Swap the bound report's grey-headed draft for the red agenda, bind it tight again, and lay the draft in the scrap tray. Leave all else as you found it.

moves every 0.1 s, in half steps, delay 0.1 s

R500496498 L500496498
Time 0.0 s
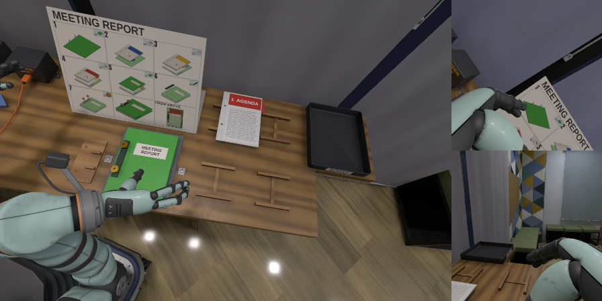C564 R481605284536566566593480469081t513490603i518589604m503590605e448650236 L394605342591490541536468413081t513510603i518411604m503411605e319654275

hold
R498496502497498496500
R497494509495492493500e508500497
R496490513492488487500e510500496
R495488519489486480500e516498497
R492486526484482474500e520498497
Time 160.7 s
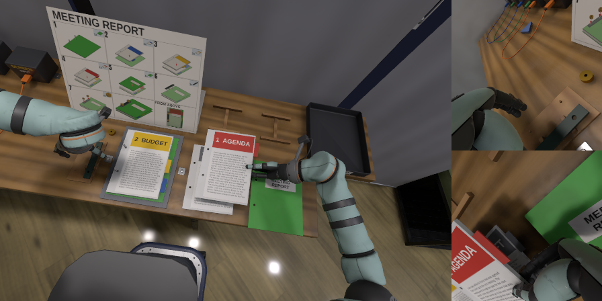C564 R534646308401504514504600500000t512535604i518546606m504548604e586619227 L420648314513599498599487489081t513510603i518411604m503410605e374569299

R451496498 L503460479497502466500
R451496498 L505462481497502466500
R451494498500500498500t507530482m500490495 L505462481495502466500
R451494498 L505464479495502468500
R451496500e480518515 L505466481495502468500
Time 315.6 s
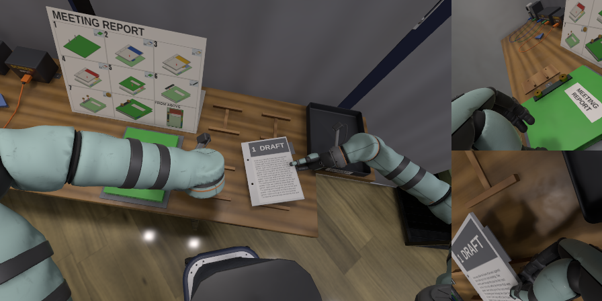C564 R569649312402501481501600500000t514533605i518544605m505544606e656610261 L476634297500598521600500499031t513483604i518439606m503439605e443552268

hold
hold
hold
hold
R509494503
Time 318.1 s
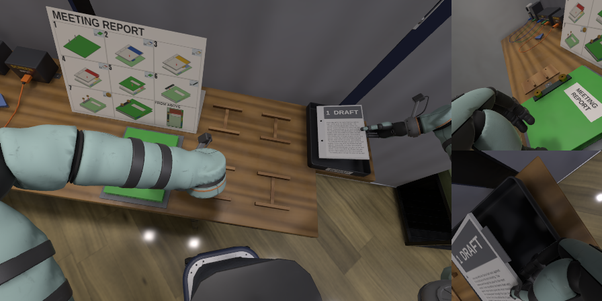C564 R634646345402521505522597508000t514533605i518544605m505544606e656597268 L477634297500598521600500499031t513483604i518439606m503439605e443552268

R476504500497500484500
R476504500498500488500
R478504502500500490500
R484502499
R488500498499500496500
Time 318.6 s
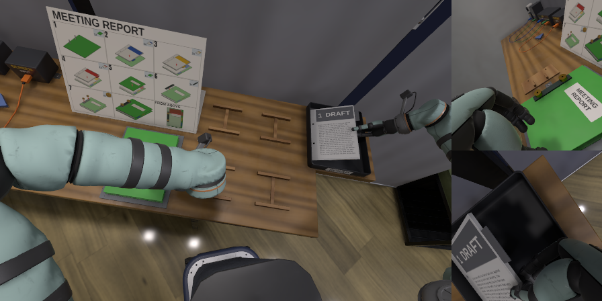C564 R629648346406534505534594507000t514533605i518544605m505544606e656596268 L477634297500598521600500499031t513483604i518439606m503439605e443552268

hold
hold
hold
R499498496499502494500t501520492i499490495m499494497
R499500496496506488500t501500500i500499500m500499500
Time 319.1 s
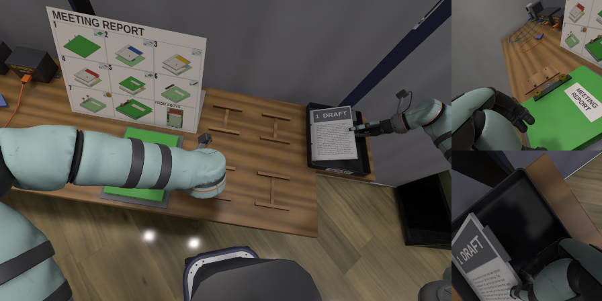C564 R628649346407536505536593506000t514533605i518545605m505544606e656596268 L477634297500598521600500499031t513483604i518439606m503439605e443552268

R500502498493510481500t500499500i500501500m500501500
R500504498490512473500t500499500i500501500m501501500
R496506499489512469500t500499499i500502499m501502499
R496510499491512469500t500498499i500502499m501502499
R496510499493508467500t499492499i500509500m500510499
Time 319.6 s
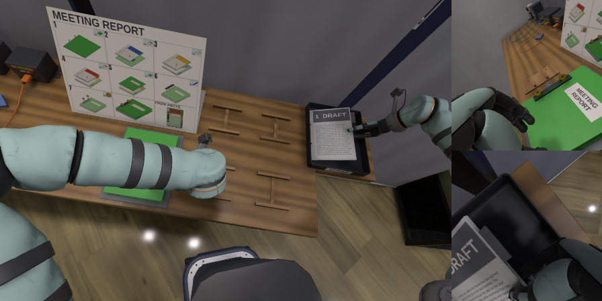C564 R628652346418557510557582494004t514530605i518547605m505547606e656592269 L477634297500598521600500499031t513483604i518439606m503439605e443552268

R493510497494502464500t499488500i499515501m500515499
R493512497496500464500t499488500i500514500m498518498
R496512499496500464500t500493500i499509500m498514498
R498512498494500464500m498505499
R499512496495500466500t500499500m499498501
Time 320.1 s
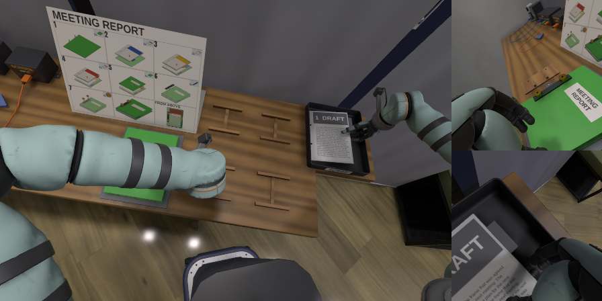C564 R628658346442581508580559489035t513518604i518564605m504567604e652590275 L477634297500598521600500499031t513483604i518439606m503439605e443552268

R504508497497500472500m500495501
R506504497499500480500
R507502495498500486500i500499500m500497500
R508498497498500490500i500497500
R510492496499500494500
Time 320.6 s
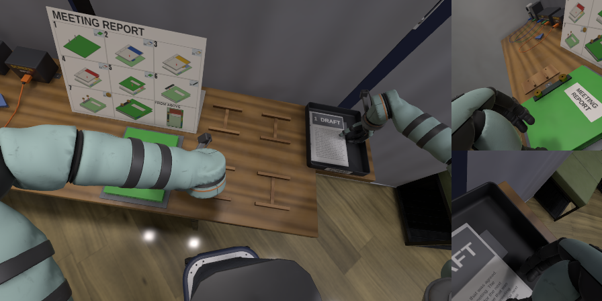C564 R631660346460591506591540488033t513517604i517564605m503562605e649589278 L477634297500598521600500499031t513483604i518439606m503439605e443552268

R510484496499500496500
R508472497
R503462495500500502500
R500456490501500504500
R499452482501500504500
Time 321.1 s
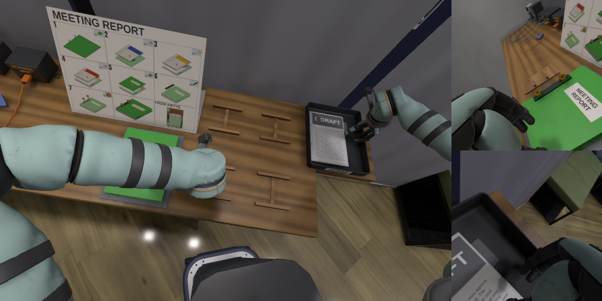C564 R633656346462592505591539487032t513517604i517562605m503562605e651586277 L477634297500598521600500499031t513483604i518439606m503439605e443552268

R495448466501500506500
R488446453501500506500
R487446445501500506500
R484444442499500506500
R484446442499500506500
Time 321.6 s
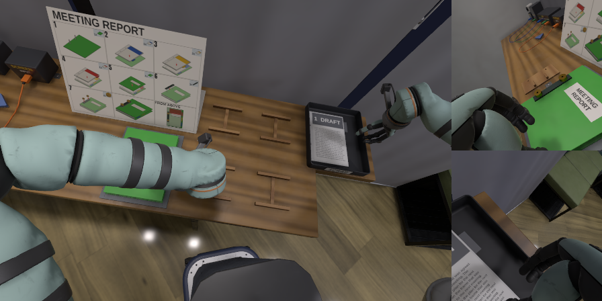C564 R631642336457590507589543488032t513517604i517562605m503562605e657577268 L477634297500598521600500499031t513483604i518439606m503439605e443552268

R485450446
R489460457499500504500
R493472471
R495486485
R497494494
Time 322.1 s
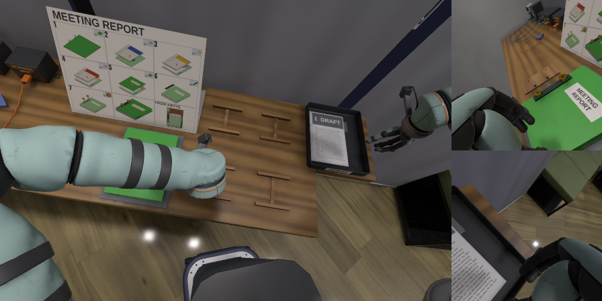C564 R628631324454589507588546488032t513517604i517562605m503562605e662568258 L477634297500598521600500499031t513483604i518439606m503439605e443552268

hold
hold
hold
hold
hold
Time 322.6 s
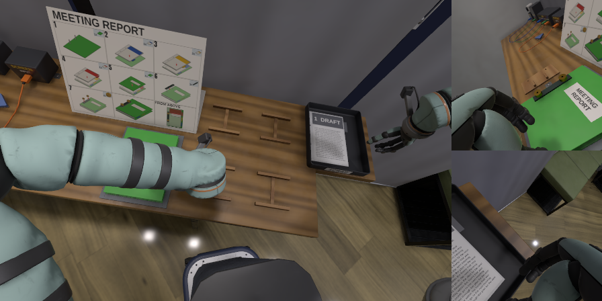C564 R628631324454589507588547488032t513517604i517562605m503562605e662568258 L477634297500598521600500499031t513483604i518439606m503439605e443552268

hold
hold
hold
hold
hold
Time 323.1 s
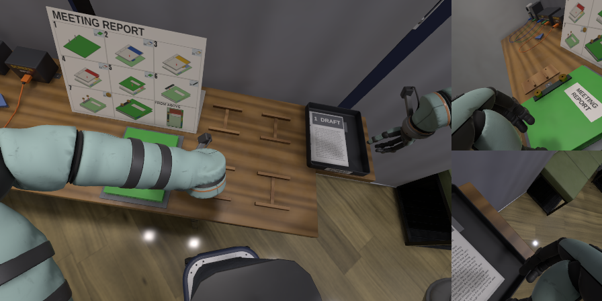C564 R628631324454589507588547488032t513517604i517562605m503562605e662568258 L477634297500598521600500499031t513483604i518439606m503439605e443552268

done
